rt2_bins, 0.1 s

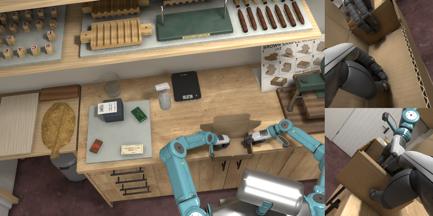R 495 -127 42, 1 37 -93, 2 93 37, 8, tips 16 39 122, 21 62 124, 4 62 125. L 508 23 17, 2 -4 -100, -33 94 -4, 2, tips 17 -41 122, 21 -57 124, 5 -58 125. Base. Camera -240 290 1676, 54 2 -84, -8 -99 -8

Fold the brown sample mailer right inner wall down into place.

0 128 128 128 128 128 128 255 128 129 128 128 128 128 128 128 128 128 128 128 128 128 128 239 128 128 128 128 128 128 128 128 128 128 128 128
